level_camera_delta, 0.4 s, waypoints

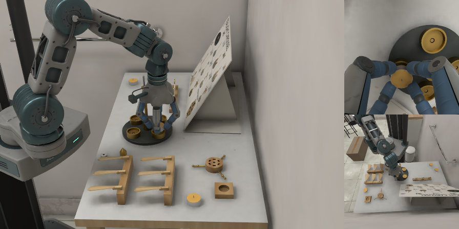R -69 747 1184, -4 100 5, 5 -5 100, 33, tips 0 -25 157, 25 0 157, 0 27 157, -27 0 157. Base. Camera 803, -2 52 86, 100 3 0

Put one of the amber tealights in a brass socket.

R499510499500500500485t500508497i488500495m500488496r512500495 B500500500
